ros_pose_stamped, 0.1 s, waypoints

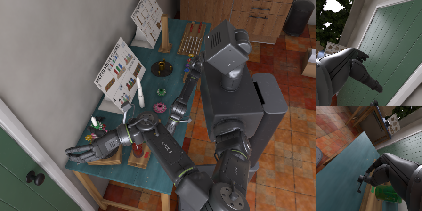R 284 -95 867, 25 -10 -96, 38 93 1, 2, tips 13 28 104, 13 48 106, 5 37 59, -8 34 52, -18 33 47. L 541 234 1449, 91 -33 -26, -39 -90 -21, 81, tips 13 10 103, 18 -89 104, 3 -89 105, -11 -90 102, -24 -88 86. Base. Camera 298 611 2066, 2 -62 -78, -100 3 -5
right_pose: {position: {x: 0.2835, y: -0.0950, z: 0.8667}, orientation: {x: 0.192, y: 0.972, z: -0.024, w: 0.136}}
right_gripper: {position: 0.0018}
right_thumb: {thumb_x: 0.0133, thumb_y: 0.0280, thumb_z: 0.1040}
right_index: {index_x: 0.0133, index_y: 0.0478, index_z: 0.1059}
right_middle: {middle_x: 0.0053, middle_y: 0.0370, middle_z: 0.0588}
right_ring: {ring_x: -0.0079, ring_y: 0.0343, ring_z: 0.0523}
right_little: {little_x: -0.0177, little_y: 0.0333, little_z: 0.0472}
left_pose: {position: {x: 0.5406, y: 0.2337, z: 1.4492}, orientation: {x: 0.762, y: -0.224, z: 0.607, w: 0.040}}
left_gripper: {position: 0.0806}
left_thumb: {thumb_x: 0.0127, thumb_y: 0.0103, thumb_z: 0.1033}
left_index: {index_x: 0.0177, index_y: -0.0890, index_z: 0.1043}
left_middle: {middle_x: 0.0033, middle_y: -0.0895, middle_z: 0.1053}
left_ring: {ring_x: -0.0105, ring_y: -0.0901, ring_z: 0.1021}
left_little: {little_x: -0.0236, little_y: -0.0879, little_z: 0.0857}
base: {forward: 0.0000, left: 0.0000, turn_left: 0.000}

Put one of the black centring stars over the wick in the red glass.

right_pose: {position: {x: 0.2869, y: -0.0938, z: 0.8744}, orientation: {x: 0.294, y: 0.956, z: -0.006, w: 0.022}}
right_gripper: {position: 0.0010}
right_thumb: {thumb_x: 0.0128, thumb_y: 0.0295, thumb_z: 0.1035}
right_index: {index_x: 0.0135, index_y: 0.0441, index_z: 0.1040}
right_middle: {middle_x: 0.0052, middle_y: 0.0369, middle_z: 0.0595}
right_ring: {ring_x: -0.0080, ring_y: 0.0344, ring_z: 0.0522}
right_little: {little_x: -0.0172, little_y: 0.0333, little_z: 0.0480}
left_pose: {position: {x: 0.5412, y: 0.2341, z: 1.4485}, orientation: {x: 0.761, y: -0.224, z: 0.607, w: 0.040}}
base: {forward: 0.0006, left: 0.0000, turn_left: 0.000}
